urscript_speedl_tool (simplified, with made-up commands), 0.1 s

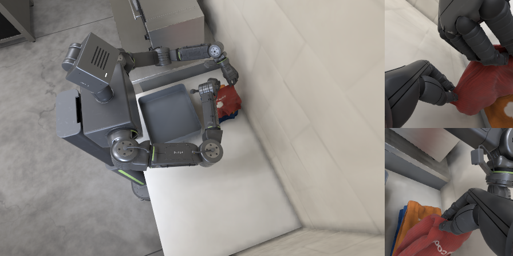R 52 972 638, 9 99 7, 22 -9 97, 2, tips 12 28 106, 18 43 106, 4 43 106, -11 41 103, -24 40 92. L 158 973 672, 25 97 -8, -49 20 85, 0, tips 12 -30 106, 17 -43 106, 2 -40 106, -11 -38 102, -23 -40 91. Base. Camera 1208, -5 92 40, 100 5 0

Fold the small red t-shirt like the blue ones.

right: speedl(in_tool([-0.038, -0.055, -0.053, 0.00, 0.00, 0.00]), a=5)
right: rq_move(255)
right: set_thumb([0.000, 0.000, 0.000])
right: set_index([0.000, 0.000, 0.000])
right: set_middle([0.000, 0.000, 0.000])
right: set_ring([0.000, 0.000, 0.000])
right: set_little([0.000, 0.000, 0.000])
left: speedl(in_tool([0.009, -0.074, -0.043, 0.00, 0.00, 0.00]), a=5)
left: rq_move(255)
left: set_thumb([0.000, 0.000, 0.000])
left: set_index([0.000, 0.000, 0.000])
left: set_middle([0.000, 0.000, 0.000])
left: set_ring([0.000, 0.000, 0.000])
left: set_little([0.000, 0.000, 0.000])
set_base([0.000, 0.000, 0.00])
